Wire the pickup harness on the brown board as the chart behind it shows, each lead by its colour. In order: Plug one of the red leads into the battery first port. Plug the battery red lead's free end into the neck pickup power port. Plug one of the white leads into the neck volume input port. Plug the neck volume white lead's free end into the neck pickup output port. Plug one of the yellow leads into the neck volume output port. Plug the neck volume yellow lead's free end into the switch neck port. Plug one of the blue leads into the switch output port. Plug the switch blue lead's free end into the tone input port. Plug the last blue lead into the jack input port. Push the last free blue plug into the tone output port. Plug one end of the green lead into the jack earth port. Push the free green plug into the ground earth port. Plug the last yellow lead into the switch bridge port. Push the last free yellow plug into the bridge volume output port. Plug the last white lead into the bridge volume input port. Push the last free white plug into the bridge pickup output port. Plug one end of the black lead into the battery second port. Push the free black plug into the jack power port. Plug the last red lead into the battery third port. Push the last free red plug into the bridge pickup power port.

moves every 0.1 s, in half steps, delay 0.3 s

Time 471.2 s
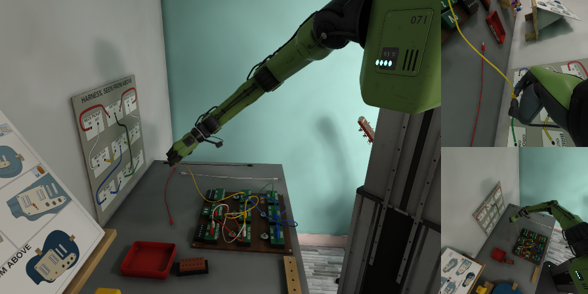C522 R448616498437575521458490410000t517535606i519555608m507545565r490543558e539533496

hold
hold
hold
R510488500489498494500
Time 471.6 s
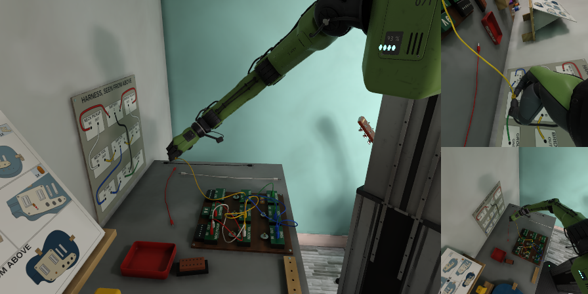C522 R449612497437574521457490410000t517535606i519555608m507545565r490543558e539529496

R522478501480496487500t500506497i500495498m500499501r500499501
R529472502476494482500t501510495i501492496m500499500r500499500
R533470500473494479500t501510494m500500499r500500499
R534468498473496477500t502511494i502490495m500501498r500501498
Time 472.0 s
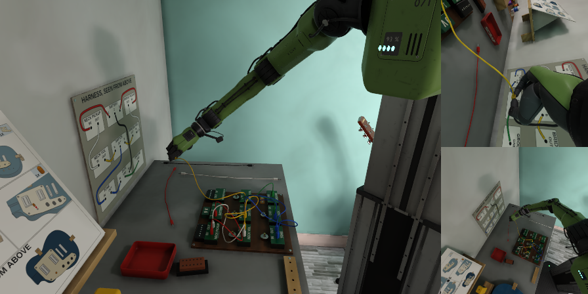C522 R449611497438576519458487410000t517535606i519555608m507545565r490543558e539528496

R534468498474496475500t502513493i502488493m500501498
R534468498476496472500t503515491i503486491r500501499
R536472500478498470500t502513493i501489493m500500498r500501499
R535474497479498469500
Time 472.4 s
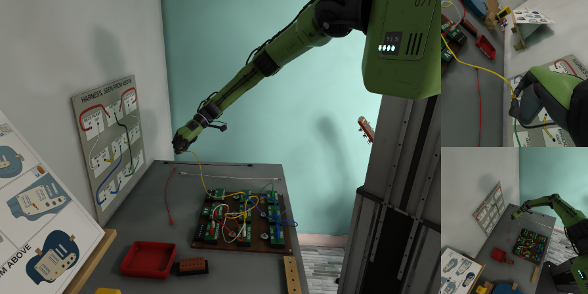C522 R456605497450587500458476412000t516535606i519555608m507545565r490542557e537520500

R535474497479500469500t502511494i501491494
R534474498482500468500t502512494i500490494
R537474498484502468500t502511494
R536476495484504468500
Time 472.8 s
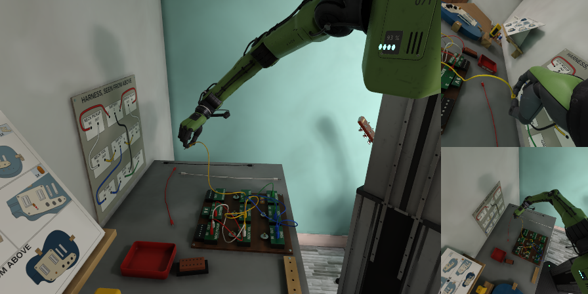C522 R465599496471594484454471416000t517536606i521554608m507545562r490544556e535514502

R536478495486504466500i495492495
R539482495486504466500
R539484495487506465500
R539486495487506465500
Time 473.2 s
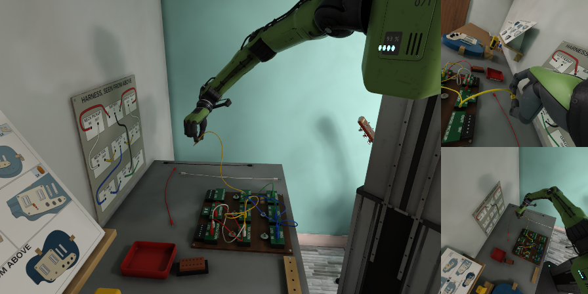C522 R473594495493596471445473421000t516536606i526553608m507545562r490544556e533509502

R540488493488506466500
R543492493487508467500
R547496491487508467500
R554502489486510466500t504511494
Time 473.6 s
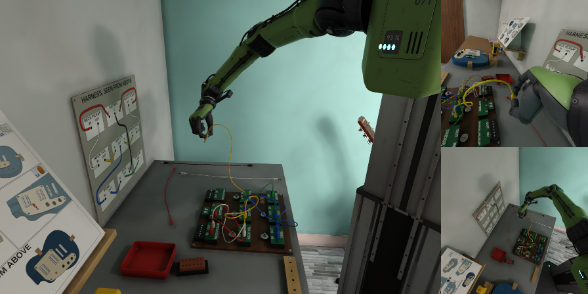C522 R483590494517591462436481426000t516536606i521554609m507545562r490544556e532505503

R557506488484512468500
R562518485485518473500
R565532481485522476500
R560550478489528484500
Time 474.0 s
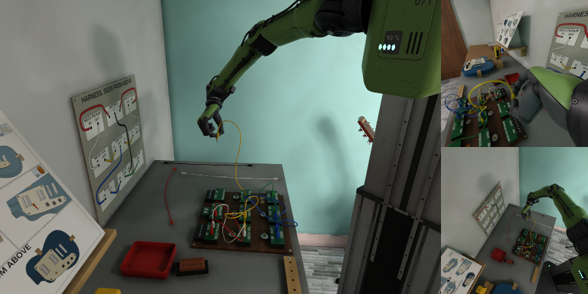C522 R494589492535580451427491432000t516536606i521554609m507545562r490544556e534505504

R551566476495532491500
R538574476501536496500i500489493
R529578479506536499500t503514492i500487491
R523578480508536499500t503516491i502486490
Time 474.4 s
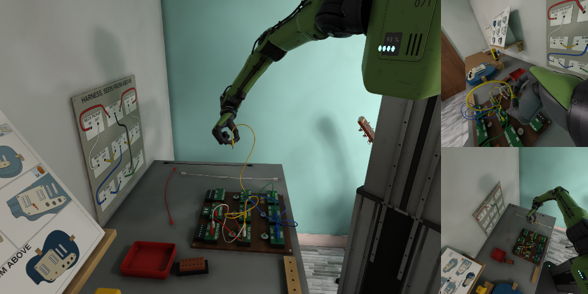C522 R509598486537567435414499449000t518536606i521554609m507545562r490544556e548513506

R520578480511534499500t503518489i504484489
R519580479513530503500t503520487i504483487
R519580479515526507500t503522486i504481486
R515570484516520509500
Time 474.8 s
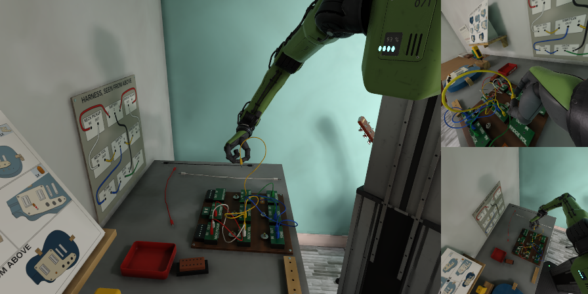C522 R514613482522568430404501471000t518535606i519554609m507545562r490544556e558521505

R510556490514514508500
R504540495508510506500t503520487i504482487
R501526498506506505500t502518489i503484489r500500499
R501512498t502513492i502488492
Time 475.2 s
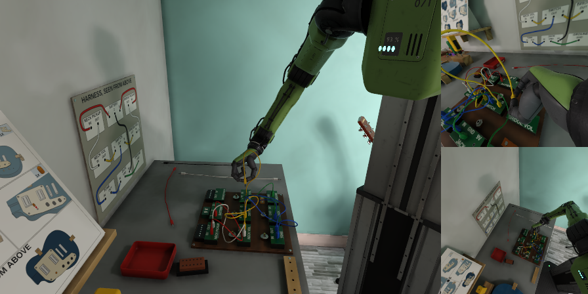C522 R518630478506575434400500490000t518536606i519554609m507545562r490544556e569533499

Rt502510494i502491494
hold
hold
R500500500500502500500
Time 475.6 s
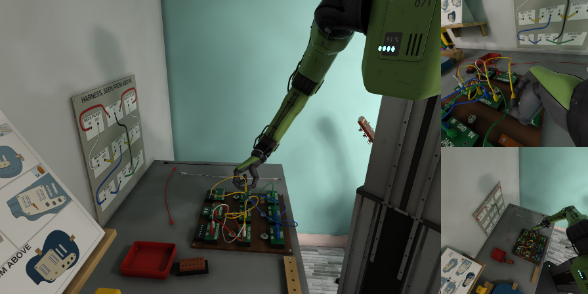C522 R518636477500578437400496495000t518536606i519554609m507545562r490544555e571538495

hold
hold
hold
hold
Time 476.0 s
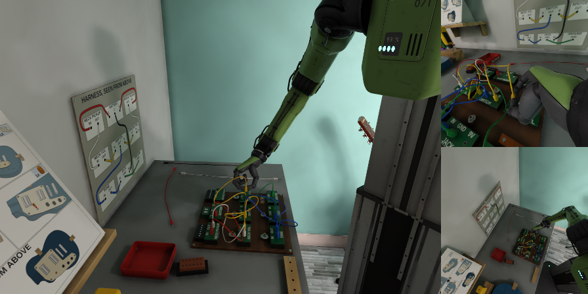C522 R518636477500578437400497495000t518536606i520554608m507545562r490544555e571538495

hold
hold
hold
R502506501501504498500
R503512502501508498500
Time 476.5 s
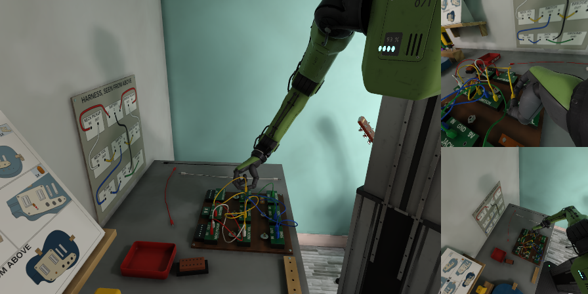C522 R518636477500578437400497495000t518536606i520555608m507545562r490544555e571538495

R502512501
R500510500500504500500
R500508500500504500500
R500508500500504500500
R500510500500504500500
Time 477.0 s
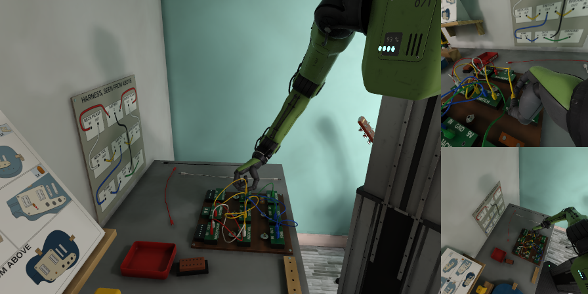C522 R518639478499578437400498499000t518536606i520555608m507545562r490544555e572540493

R501508498500504500500
R501506498i501489493
Rt501513493i501487492r500500501
Rt502516491i503485490
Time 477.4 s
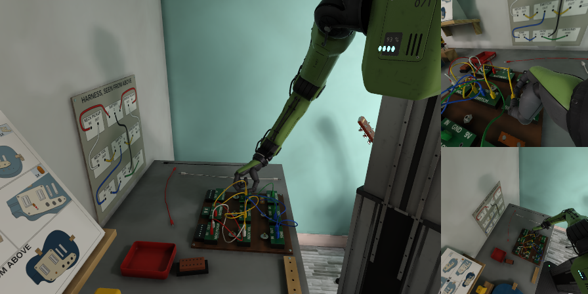C522 R518640478497578437400498502000t518536606i520555608m507545562r490544555e572542492

Rt502518490i504483489
Rt502520487i504481486
R503502500500502500500t503521486i505480485
R503504500
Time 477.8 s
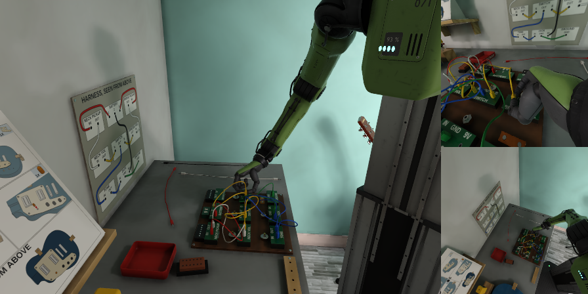C522 R518641478496578437400498503000t518535606i519555608m507545562r490544556e572543492

R500506500502502501500t502519488i504481486
R503506500t502521487i505480485
R503504500500502500500
hold
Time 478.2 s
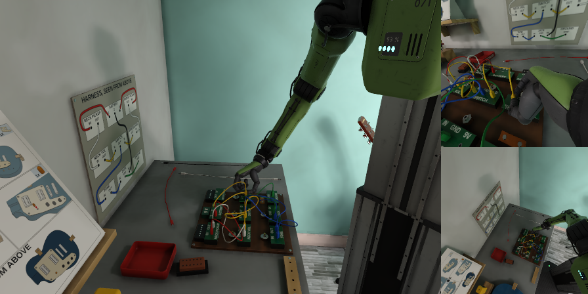C522 R518641478496578437400498503000t518536606i519555608m507545562r490544556e572543491

R501504498501502498500
hold
hold
hold
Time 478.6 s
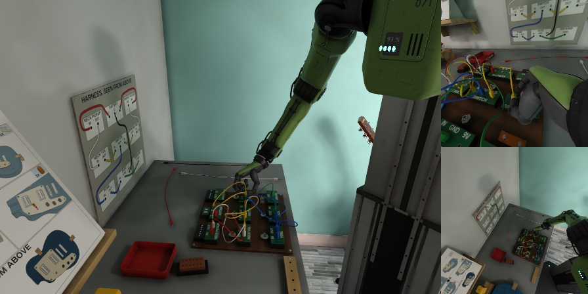C522 R518642478495578437400497504000t519536606i519555608m507545562r490544556e572544491

R503506500500502500500
R503510500500504500500
R503514500
R501514498500504500500
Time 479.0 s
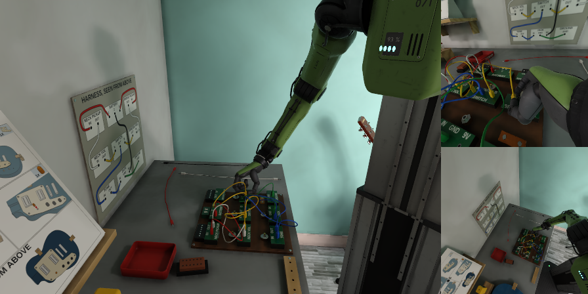C522 R518642478495578437400498504000t519536606i519555608m507545562r490544556e572543491

R501512498500504500500
R503512500501504498500
hold
hold
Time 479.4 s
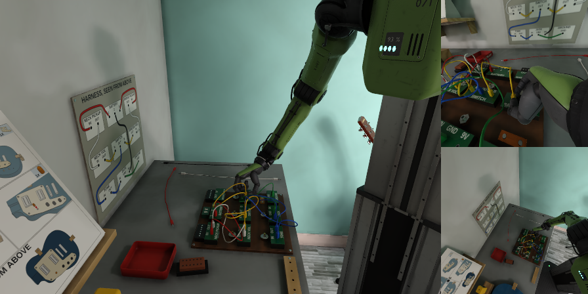C522 R518644478493578437400497507000t520535606i519555608m507545562r490544556e572546489

R503506500t500511494i502489494
R503502500498500499500t499500500i500499500
Rt499498500i499501500
R503500500t500499500
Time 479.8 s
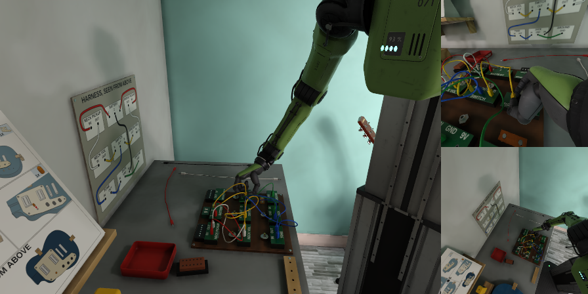C522 R518644478493578438400497507000t520535606i519555608m507545562r490544556e572545489

R505494504497502498500t500498500i499502500
R504488511495502496500t500497501i500503500
R506480522494500498500t499493502i499509500m500499504r500498504
R504476531496500499500t498497500m500498507r500497507
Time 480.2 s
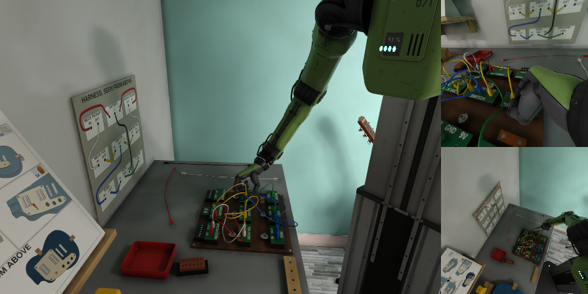C522 R518644478494578438400497507002t520534606i519556608m507545562r490543556e572545489

R500476543i499505500m500498508r500497507
R494476551m499500506r500499505
R487474563502500501500m499501505r500500503
R480468573503500502500r500500502
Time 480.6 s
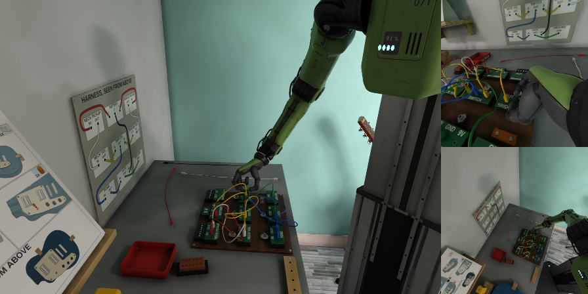C522 R519640484495576436400499507010t518528607i518564608m507543568r490541561e571543491

R474454576
R472442572m500500501
R473436562497498500500
R474436551494498501500
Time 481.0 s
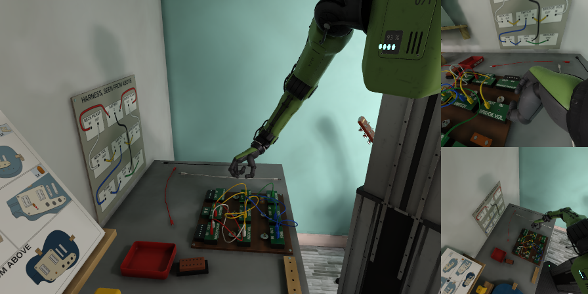C522 R515631501493578437400498508010t518529606i517565608m506544573r490540566e564540493

R484460528
R494488508497500500500
hold
hold
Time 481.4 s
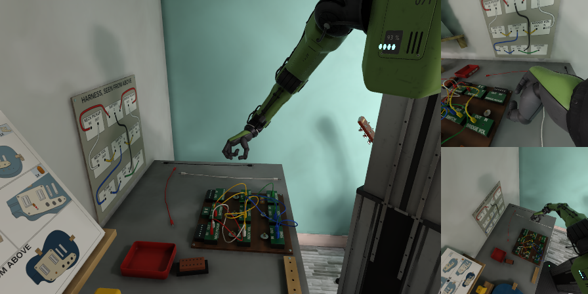C522 R510619511494576436400498507010t518529606i517565608m506543574r490540566e558536496

B500500499
B500500490
B500500473
R502500501 B500500456
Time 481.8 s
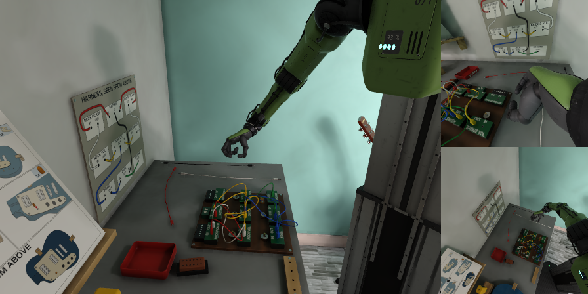C522 R510619511494576435400498507010t518529606i517565608m506543574r490540566e557536496

R505500503 B500500444
B500500440
B500500443
B500500453
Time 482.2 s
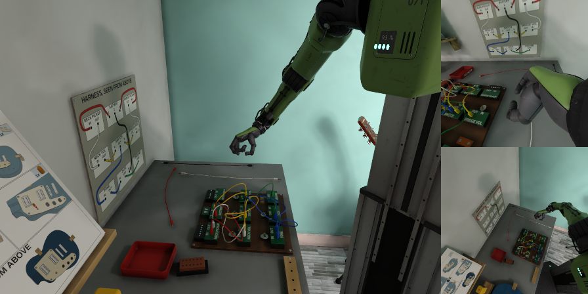C522 R524619522486576436402498519010t518529606i517565608m506543574r490540566e569536501

B500500469
R497498497 B500500487
R495500496
R496500498
